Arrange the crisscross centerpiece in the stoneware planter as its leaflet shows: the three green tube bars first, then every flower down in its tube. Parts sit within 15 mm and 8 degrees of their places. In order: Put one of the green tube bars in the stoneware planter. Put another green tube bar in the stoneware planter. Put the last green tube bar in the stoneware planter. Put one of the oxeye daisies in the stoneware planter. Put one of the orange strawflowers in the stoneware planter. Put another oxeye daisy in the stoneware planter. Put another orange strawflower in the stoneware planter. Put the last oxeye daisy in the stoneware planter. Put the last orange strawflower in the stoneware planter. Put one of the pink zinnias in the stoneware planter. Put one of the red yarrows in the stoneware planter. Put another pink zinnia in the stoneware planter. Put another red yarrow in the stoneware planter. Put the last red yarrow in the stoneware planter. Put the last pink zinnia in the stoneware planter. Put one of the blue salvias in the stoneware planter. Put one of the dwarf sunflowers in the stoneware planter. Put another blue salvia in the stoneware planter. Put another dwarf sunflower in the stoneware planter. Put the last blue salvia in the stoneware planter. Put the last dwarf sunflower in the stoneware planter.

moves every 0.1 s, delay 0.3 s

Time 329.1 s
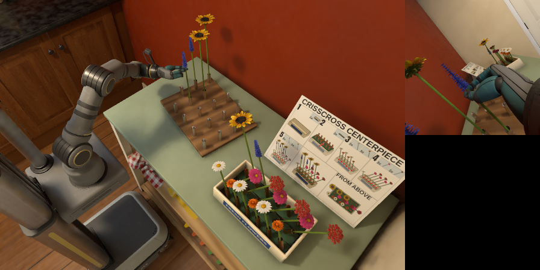C555 R476698479592501538538487408000t512531604i514545606m506537558e409661421

R500489500
R499478501
R498465503
R498459503
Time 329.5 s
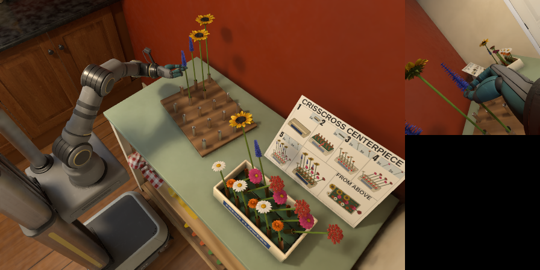C555 R476698479592501538538487408000t513530604i514545606m506537558e409661421

R499463502499501499500
R501471497499503497500
R508483485497505495500
R516490472496507493500
